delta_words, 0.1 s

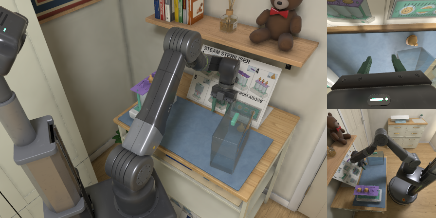R 222 855 959, -15 97 -20, 80 0 -59, 58. Base. Camera 1698, -4 65 76, 100 6 0

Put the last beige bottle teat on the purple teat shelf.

R right 51 down 5 near 12 tipnear 4 tipleft 3 B500500500
